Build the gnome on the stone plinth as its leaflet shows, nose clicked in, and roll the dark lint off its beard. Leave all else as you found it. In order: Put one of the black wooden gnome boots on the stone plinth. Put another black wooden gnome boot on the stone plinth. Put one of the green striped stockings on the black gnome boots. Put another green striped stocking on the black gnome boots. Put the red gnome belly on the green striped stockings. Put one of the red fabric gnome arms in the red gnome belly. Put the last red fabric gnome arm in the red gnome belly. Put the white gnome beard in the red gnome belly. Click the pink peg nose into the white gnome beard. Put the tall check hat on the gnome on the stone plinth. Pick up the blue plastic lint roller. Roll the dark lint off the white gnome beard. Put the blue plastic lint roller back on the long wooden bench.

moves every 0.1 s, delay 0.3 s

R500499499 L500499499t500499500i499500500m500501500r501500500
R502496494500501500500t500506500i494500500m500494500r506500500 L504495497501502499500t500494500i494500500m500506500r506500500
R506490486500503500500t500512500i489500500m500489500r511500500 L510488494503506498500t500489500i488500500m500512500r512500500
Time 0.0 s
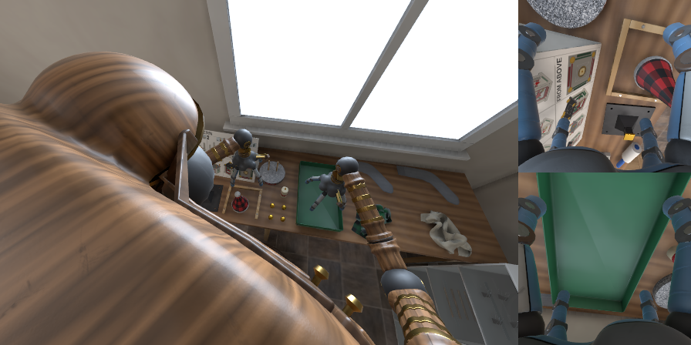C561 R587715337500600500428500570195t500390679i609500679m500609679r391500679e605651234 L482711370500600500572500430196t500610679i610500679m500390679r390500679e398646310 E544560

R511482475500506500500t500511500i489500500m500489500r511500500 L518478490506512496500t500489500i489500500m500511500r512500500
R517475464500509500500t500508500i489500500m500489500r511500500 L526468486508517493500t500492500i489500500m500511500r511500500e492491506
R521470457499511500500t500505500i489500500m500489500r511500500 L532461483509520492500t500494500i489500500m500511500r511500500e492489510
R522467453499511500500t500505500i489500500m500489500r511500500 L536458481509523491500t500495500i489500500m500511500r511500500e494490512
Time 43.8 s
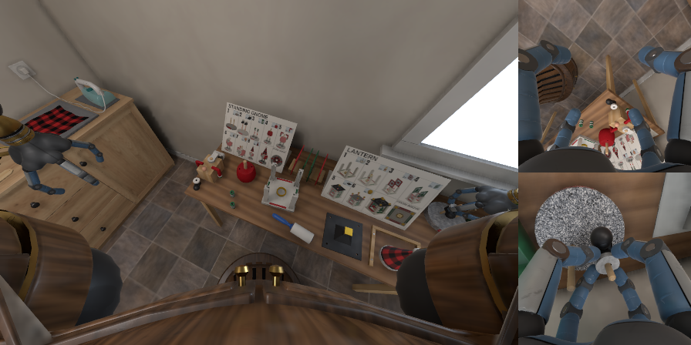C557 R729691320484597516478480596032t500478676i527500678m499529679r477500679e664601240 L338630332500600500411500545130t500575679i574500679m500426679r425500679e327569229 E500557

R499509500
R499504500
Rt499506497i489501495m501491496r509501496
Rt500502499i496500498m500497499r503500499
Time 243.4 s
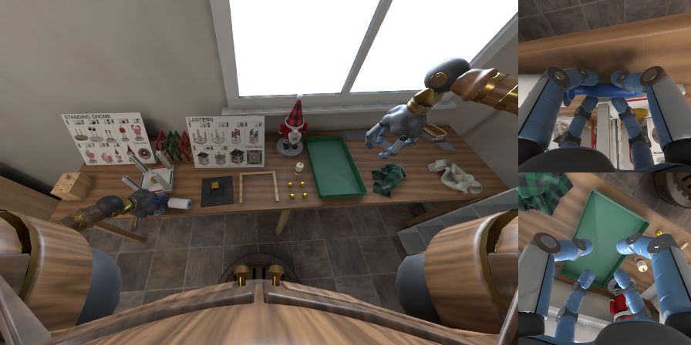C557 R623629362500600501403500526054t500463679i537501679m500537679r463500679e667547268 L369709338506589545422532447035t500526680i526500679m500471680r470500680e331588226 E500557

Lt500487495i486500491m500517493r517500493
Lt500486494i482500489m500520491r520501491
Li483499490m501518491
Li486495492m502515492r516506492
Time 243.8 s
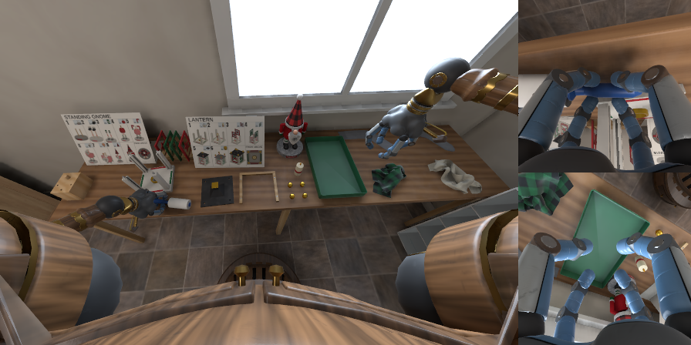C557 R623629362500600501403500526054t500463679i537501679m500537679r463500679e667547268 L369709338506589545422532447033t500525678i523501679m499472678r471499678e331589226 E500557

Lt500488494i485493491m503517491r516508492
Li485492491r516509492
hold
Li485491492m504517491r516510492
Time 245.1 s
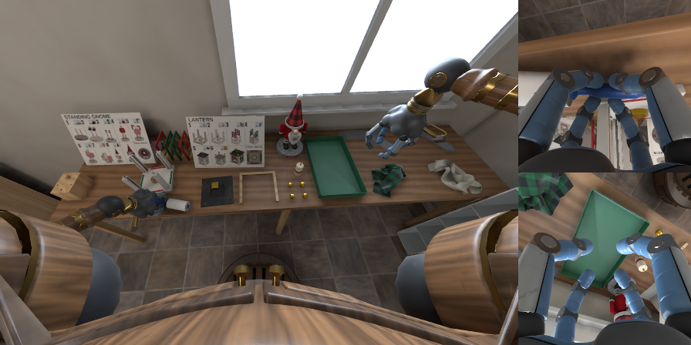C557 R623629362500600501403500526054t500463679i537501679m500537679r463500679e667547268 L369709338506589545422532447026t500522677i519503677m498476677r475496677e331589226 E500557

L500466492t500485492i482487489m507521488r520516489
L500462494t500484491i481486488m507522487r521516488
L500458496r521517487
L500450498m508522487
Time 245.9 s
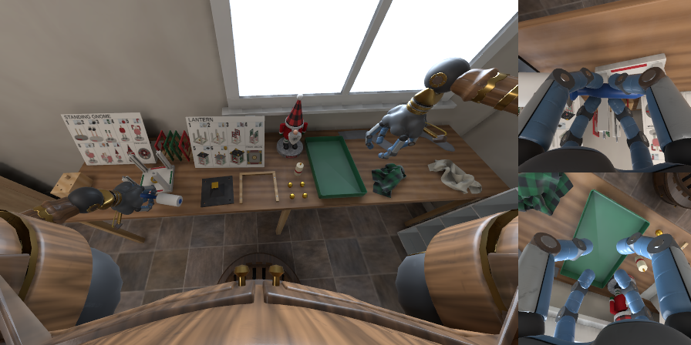C557 R623629362500600501403500526054t500463679i537501679m500537679r463500679e667547268 L369682335505589545422532446026t500522677i519503677m498476677r475496677e329566221 E500557

L541463517503500502500e498483530
L550479521504500502500m509522487r521517488e494517535
L555491523505499502500e492538544
L557498524505499503500
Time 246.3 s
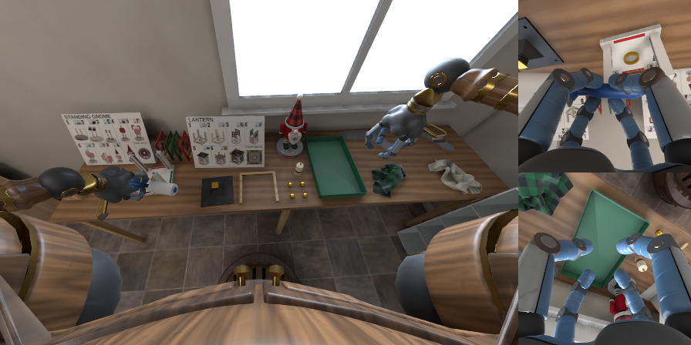C557 R623629362500600501403500526054t500463679i537501679m500537679r463500679e667547268 L375658338504589546422531447026t500522677i519503677m498476677r475496677e329544225 E500557

L557499523504500503500
L557499523504500503500
L557499523505499503500t500483490m510522487
L557500522505499503500e523535580
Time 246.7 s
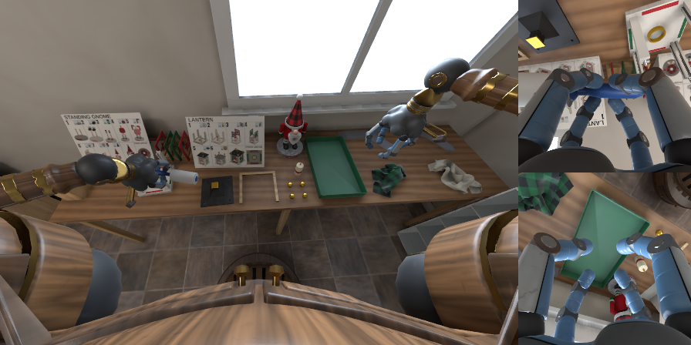C557 R623629362500600501403500526054t500463679i537501679m500537679r463500679e667547268 L402652349499585552420531448026t500522677i519503677m498476677r475496677e327561252 E500557

L556500521504499503500
L555499521504500503500
L554499522504500503500m511522486r520517488e544525571
L555500522504499503500e549520569
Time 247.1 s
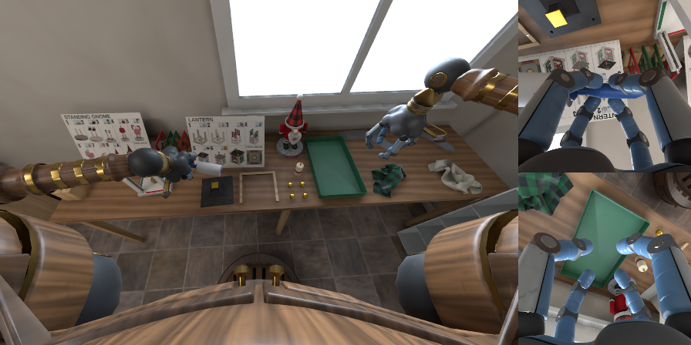C557 R623629362500600501403500526054t500463679i537501679m500537679r463500679e667547267 L423652358495582557420530449026t500522677i519503677m498476677r475496677e333573277 E500557

L556500522505499503500e554518564
L556499522505500503500e559516557
L556499522505500503500e561512551
L556499522504499503500e562511545
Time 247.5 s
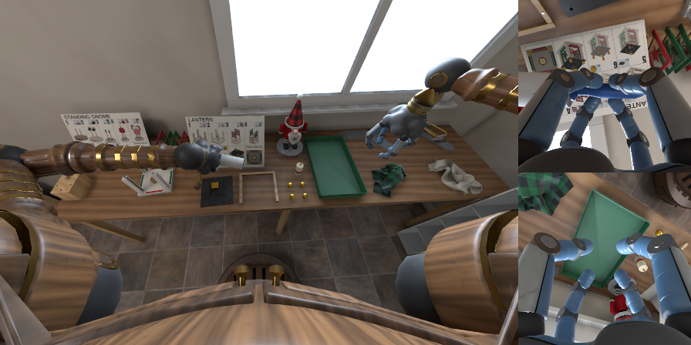C557 R622629361500600501403500526054t500463679i537501679m500537679r463500679e667546267 L447652368491579561419529450026t500522677i519503677m498476677r475496677e352584309 E500557

L556499522504499503500e564509539
L556499523505500503500m512522487r520517489e563506533
L556499523505500503500e563504528
L556499522505500503500e562503523
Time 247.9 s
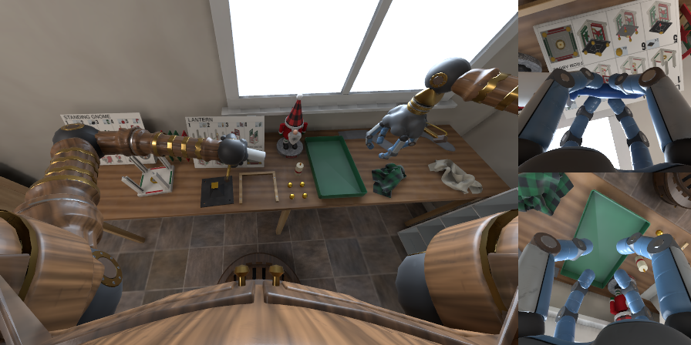C557 R622630361500600501403500526054t500463679i537501679m500537679r463500679e667546267 L472652378486574566418528450026t500522677i519503677m498476677r475496677e379590332 E500557

L555499523505500502500e562501518
L555499523505500502500e562499514
L555499523505500502500e562498510
L551498521504500502500m513523486r519517489e558497506
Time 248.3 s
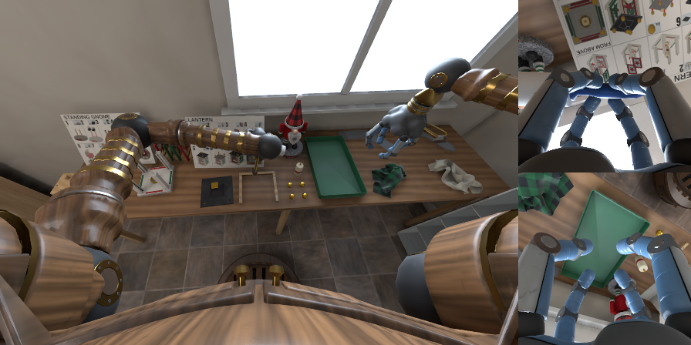C557 R622630361500600501403500526054t500463679i537501679m500537679r463500679e667546267 L497652389481569570417526451026t500522677i519503677m499476677r475496677e407592344 E500557

L545498519504501502500e551496503
L534498515503501501500i482485489
L522498510502501500500
L510498506502501500500
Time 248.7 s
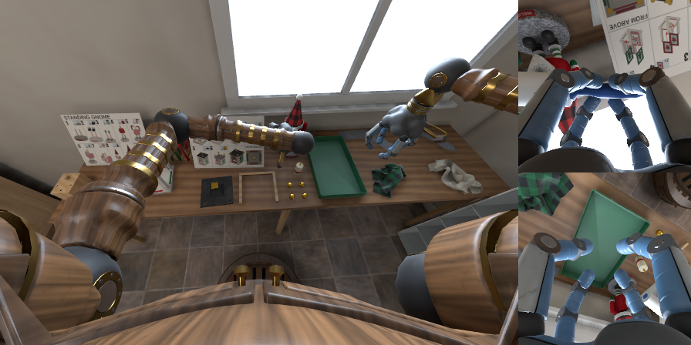C557 R622630361500600501403500526054t500463679i537501679m500537679r463500679e666546267 L521652399476564573416525451026t500522677i519503677m499476677r475496677e435591349 E500557

hold
hold
hold
hold
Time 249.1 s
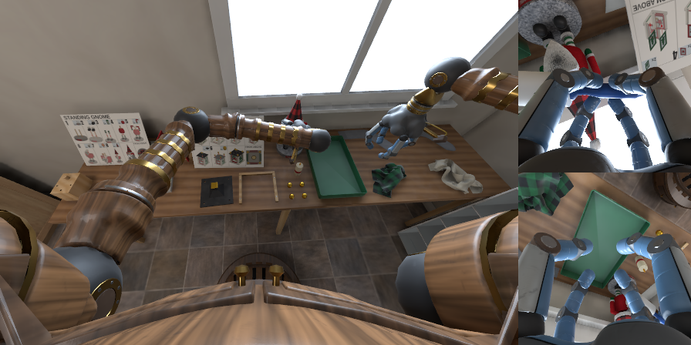C557 R622629361500600501403500526054t500463679i537501679m500537679r463500679e666546267 L533652404475561576415524452026t500522677i519503677m499476677r475496677e448590349 E500557

hold
L499499499500500499500
L498498499
hold
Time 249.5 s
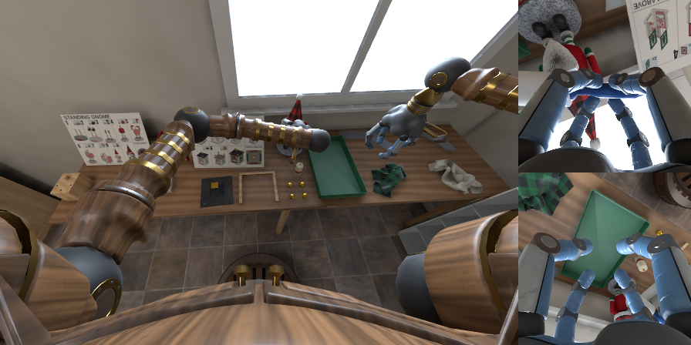C557 R622629361500600501403500526054t500463679i537501679m500537679r463500679e666546267 L533652404475560576415525453026t500522677i519503677m499476677r475496677e447590349 E500557

Lt500482489m512522486
L499499499
hold
L498501498498499499500
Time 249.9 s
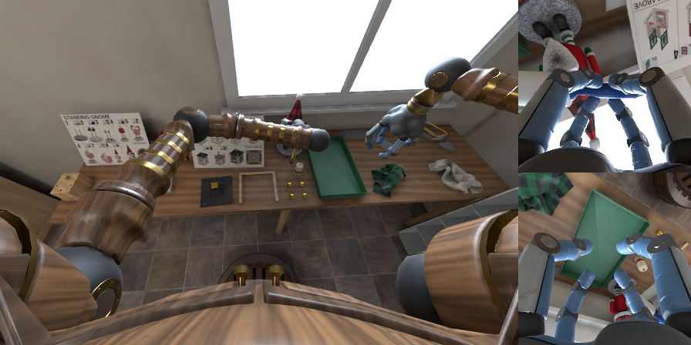C557 R622629361500600501403500526054t500463679i537501679m500537679r463500679e666546267 L533651404476561576415525453026t500522677i519503677m499476677r475496677e447590349 E500557

L496504498493497499500
L492508497487493498500
L489513496480490497500
L488516498477489497500e508506498
L489514505480489498500
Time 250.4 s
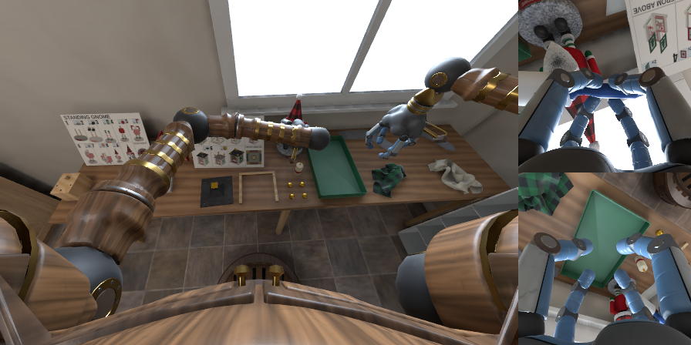C557 R622629361500600501403500526054t500463679i537501679m500537679r463500679e666546267 L532653404475564572417523450026t500521677i519503677m499476677r475496677e447591349 E500557

L492510511485492498500
L495504516
L497499518i481485488
L499497515500500499500
